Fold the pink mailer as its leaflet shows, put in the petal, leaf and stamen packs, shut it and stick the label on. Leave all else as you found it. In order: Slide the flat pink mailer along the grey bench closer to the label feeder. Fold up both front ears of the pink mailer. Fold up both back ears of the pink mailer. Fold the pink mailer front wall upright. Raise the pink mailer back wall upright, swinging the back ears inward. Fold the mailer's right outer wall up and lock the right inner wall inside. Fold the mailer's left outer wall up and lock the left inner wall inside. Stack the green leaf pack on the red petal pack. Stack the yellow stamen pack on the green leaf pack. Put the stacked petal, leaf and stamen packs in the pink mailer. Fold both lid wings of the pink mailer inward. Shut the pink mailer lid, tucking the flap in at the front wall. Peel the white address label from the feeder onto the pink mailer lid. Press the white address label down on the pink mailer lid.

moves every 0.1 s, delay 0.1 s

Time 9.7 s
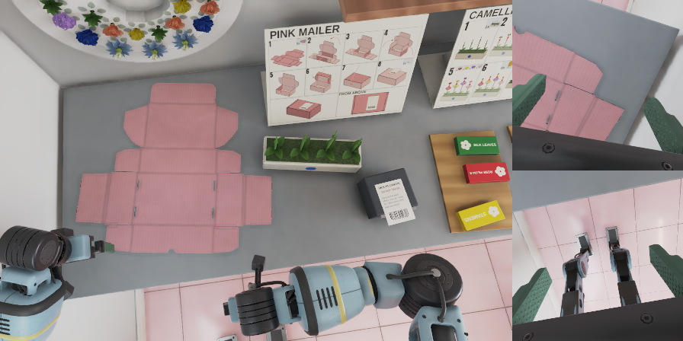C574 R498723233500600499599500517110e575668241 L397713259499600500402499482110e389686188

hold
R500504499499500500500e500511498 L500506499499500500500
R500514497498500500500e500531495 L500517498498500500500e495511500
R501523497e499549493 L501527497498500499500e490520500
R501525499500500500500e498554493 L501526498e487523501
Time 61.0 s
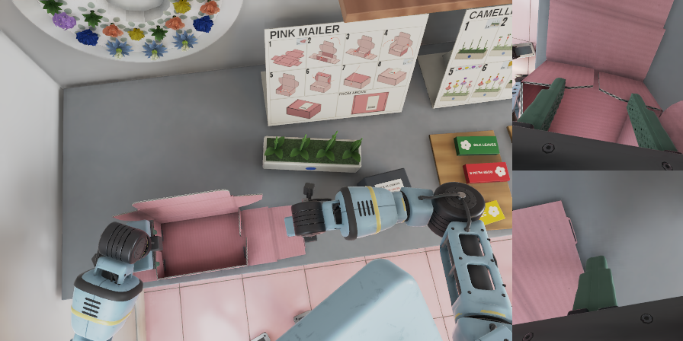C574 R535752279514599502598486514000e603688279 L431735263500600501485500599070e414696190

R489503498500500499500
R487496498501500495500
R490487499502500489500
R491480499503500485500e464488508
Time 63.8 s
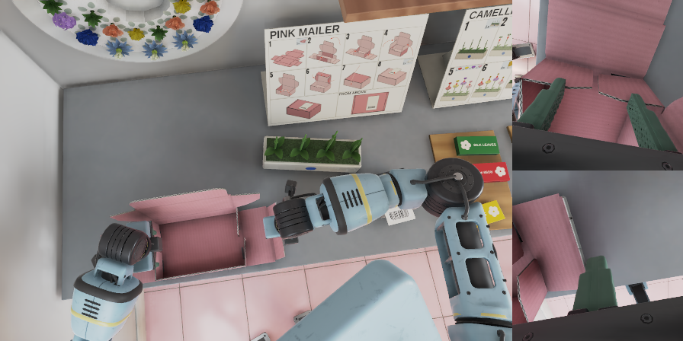C574 R515733276500600502599500514000e590668287 L431735263500600501485499599070e413696189

R470482497511501505540
R468489497511501507531
R470497497511501509539e481499498
R475505498509501511500e488503498
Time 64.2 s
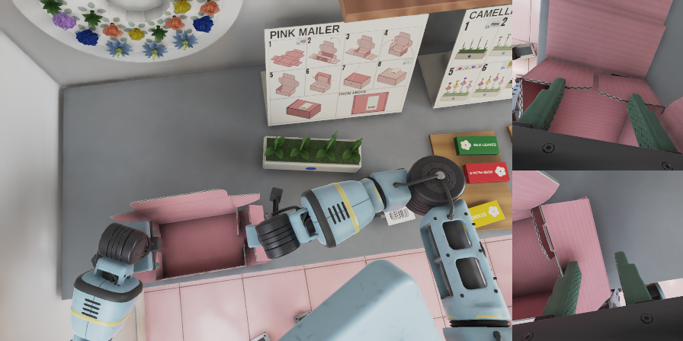C574 R503726275493598517599504513046e580665287 L431735263500600501485499599070e413696189

R476509498508501512524
R472516497506501515500
R466520497505501517493
R470519497505502512500
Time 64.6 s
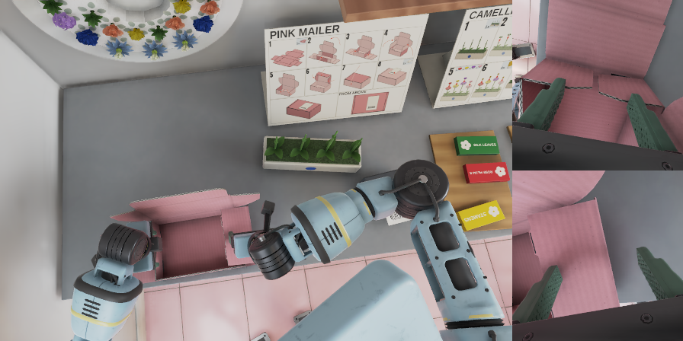C574 R492730274476592530597521513085e576670286 L431735263500600501485499599070e413696189

R478516498504502506480
R489516499503501499500e485506495
R498519501503500493491e485502496
R502520501504500489500e481502494
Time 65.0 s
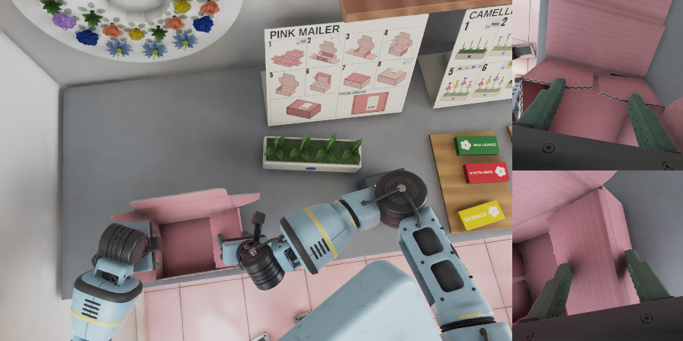C574 R483737273468587537595530513060e570676283 L431735263500600501485499599070e413696189

R502519501504500486490
R505516502505500485500
R504516503506500487490
R507514503505500491489
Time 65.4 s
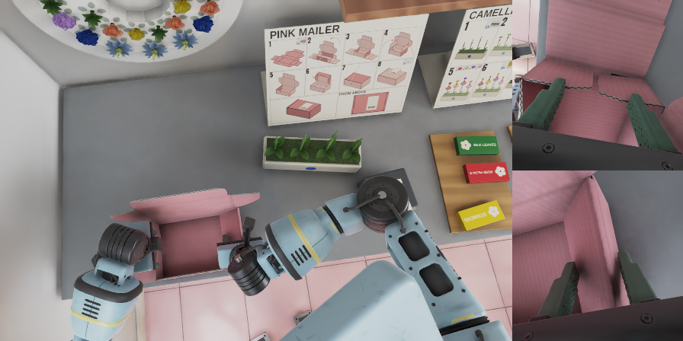C574 R484744273485589544598510514045e560677280 L431735263500600501485499599070e413696189

R507510503505500495490
R507507503504500498479
R507506503502501499482
hold
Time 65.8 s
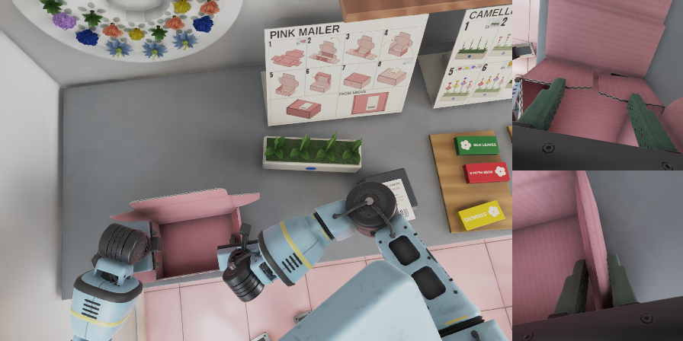C574 R487748274493586550599500514018e557678278 L431735263500600501485499599070e413696189

R500503502500500500500
hold
R500503502500500500497
R500503502500500500497
